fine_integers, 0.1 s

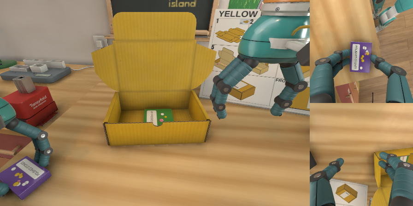R 425 -170 113, 0 -1 -100, 3 100 -1, 85, tips 0 -52 146, 12 50 147, -12 50 147. L 358 240 19, -10 -22 -97, -89 45 -1, 46, tips 0 30 145, 12 -33 147, -12 -34 146. Base. Head 0 32. Camera 196 0 267, 85 0 -53, 0 -100 0
42488,-17024,11335,531,31383,-91,8493,0,-5175,14567,1152,5031,14654,-1151,5025,14683,35847,23964,1922,15353,-24963,2009,4571,0,2952,14497,1151,-3254,14653,-1152,-3405,14580,0,0,0,9,5587

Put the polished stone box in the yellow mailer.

40391,-20926,11235,1078,31370,-92,8553,0,-5204,14566,1152,5069,14652,-1152,5091,14683,35842,23962,4523,15551,-24770,1965,3071,0,2085,14291,1152,-2133,14442,-1152,-2926,14562,0,-6,-1,13,5583
